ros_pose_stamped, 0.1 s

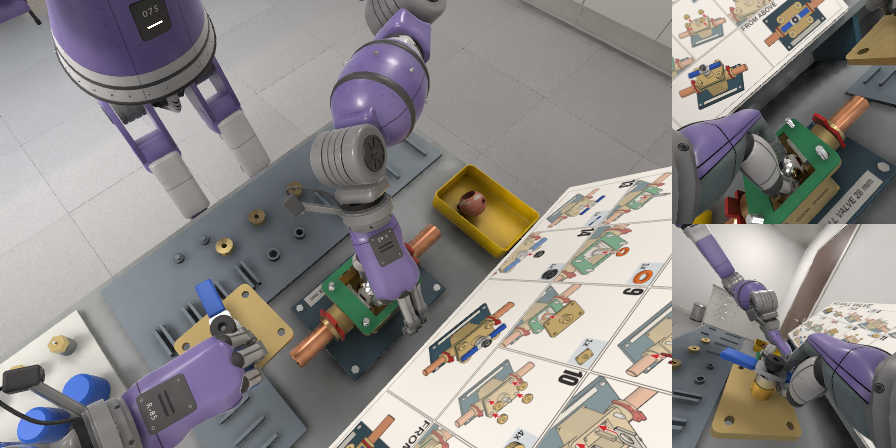R 519 -184 143, -7 46 -89, 25 87 43, 0, tips 16 45 121, 24 52 124, 5 41 119, -11 43 56. L 553 -1 45, 5 -2 -100, -98 21 -6, 45, tips 14 -17 125, 18 -49 125, 4 -106 125, -12 -107 122. Base. Camera 655 -160 605, -37 30 -88, 66 75 -2
right_pose: {position: {x: 0.5187, y: -0.1842, z: 0.1428}, orientation: {x: -0.112, y: -0.965, z: -0.230, w: 0.063}}
right_gripper: {position: 0.0000}
right_thumb: {thumb_x: 0.0159, thumb_y: 0.0451, thumb_z: 0.1209}
right_index: {index_x: 0.0239, index_y: 0.0516, index_z: 0.1240}
right_middle: {middle_x: 0.0052, middle_y: 0.0414, middle_z: 0.1186}
right_ring: {ring_x: -0.0109, ring_y: 0.0431, ring_z: 0.0560}
left_pose: {position: {x: 0.5528, y: -0.0013, z: 0.0447}, orientation: {x: -0.626, y: 0.779, z: -0.024, w: 0.015}}
left_gripper: {position: 0.0454}
left_thumb: {thumb_x: 0.0139, thumb_y: -0.0171, thumb_z: 0.1245}
left_index: {index_x: 0.0177, index_y: -0.0487, index_z: 0.1249}
left_middle: {middle_x: 0.0041, middle_y: -0.1062, middle_z: 0.1253}
left_ring: {ring_x: -0.0124, ring_y: -0.1069, ring_z: 0.1216}
base: {forward: 0.0000, left: 0.0000, turn_left: 0.000}

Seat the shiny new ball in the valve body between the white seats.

right_pose: {position: {x: 0.5181, y: -0.1845, z: 0.1458}, orientation: {x: -0.113, y: -0.964, z: -0.229, w: 0.066}}
right_thumb: {thumb_x: 0.0170, thumb_y: 0.0720, thumb_z: 0.1069}
right_index: {index_x: 0.0174, index_y: 0.0295, index_z: 0.1119}
right_middle: {middle_x: 0.0042, middle_y: 0.0339, middle_z: 0.1130}
right_ring: {ring_x: -0.0108, ring_y: 0.0437, ring_z: 0.0565}
left_pose: {position: {x: 0.5539, y: 0.0003, z: 0.0457}, orientation: {x: -0.627, y: 0.779, z: -0.024, w: 0.015}}
left_gripper: {position: 0.0304}
left_thumb: {thumb_x: 0.0149, thumb_y: -0.0233, thumb_z: 0.1241}
left_index: {index_x: 0.0176, index_y: -0.0459, index_z: 0.1242}
left_middle: {middle_x: 0.0041, middle_y: -0.1055, middle_z: 0.1250}
left_ring: {ring_x: -0.0125, ring_y: -0.1072, ring_z: 0.1217}
base: {forward: 0.0001, left: 0.0000, turn_left: 0.000}
